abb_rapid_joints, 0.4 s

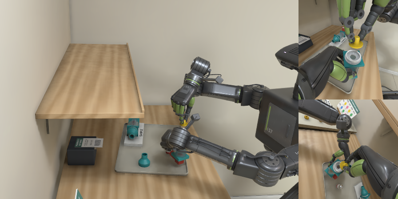R joints 91 34 -55 103 -104 95 -147, 490 -97 1043, 2 0 -100, 86 51 1, 1, tips 17 36 124, 18 59 126, 6 45 63, -10 43 56, -22 42 51. L joints 83 10 -73 56 127 -73 -15, 497 -90 931, -58 -31 -75, -39 92 -8, 40, tips 21 -18 124, 20 -74 126, 4 -72 126, -13 -61 120, -27 -66 110. Torso joints 293. Base. Camera 1017 972 1597, -31 -87 -37, -95 32 4
T_ROB_R: MoveAbsJ [91.2,34.0,-54.6,103.1,-104.2,94.7,-147.1], vmax, fine, tool0;
T_ROB_R: g_MoveTo 1.4;
T_ROB_R: Set_thumb [16.8,35.5,124.5];
T_ROB_R: Set_index [17.9,58.5,126.0];
T_ROB_R: Set_middle [6.4,45.3,63.0];
T_ROB_R: Set_ring [-10.1,42.8,55.9];
T_ROB_R: Set_little [-21.9,42.0,50.7];
T_ROB_L: MoveAbsJ [83.4,10.3,-73.5,55.9,126.7,-72.6,-15.2], vmax, fine, tool0;
T_ROB_L: g_MoveTo 40.0;
T_ROB_L: Set_thumb [21.0,-17.7,124.4];
T_ROB_L: Set_index [20.1,-73.7,125.8];
T_ROB_L: Set_middle [4.1,-71.7,125.5];
T_ROB_L: Set_ring [-12.6,-61.3,120.1];
T_ROB_L: Set_little [-27.4,-66.1,109.6];
Set_torso [293.5];
Set_base [0.0,0.0,0.0];

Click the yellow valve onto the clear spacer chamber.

T_ROB_R: MoveAbsJ [89.5,34.7,-54.9,102.7,-105.0,92.6,-149.1], vmax, fine, tool0;
T_ROB_R: g_MoveTo 0.0;
T_ROB_R: Set_thumb [19.5,53.5,118.3];
T_ROB_R: Set_index [18.9,41.2,118.5];
T_ROB_R: Set_middle [6.3,45.3,62.9];
T_ROB_R: Set_ring [-10.2,43.0,55.8];
T_ROB_R: Set_little [-21.0,41.2,51.3];
T_ROB_L: MoveAbsJ [81.9,7.7,-73.6,51.2,125.3,-73.5,-19.4], vmax, fine, tool0;
T_ROB_L: g_MoveTo 24.8;
T_ROB_L: Set_thumb [21.0,-66.7,103.4];
T_ROB_L: Set_index [19.8,-42.6,114.7];
T_ROB_L: Set_middle [4.8,-54.1,118.5];
T_ROB_L: Set_ring [-11.7,-57.1,119.0];
T_ROB_L: Set_little [-27.3,-66.0,109.5];
Set_base [-0.1,-0.1,0.0];
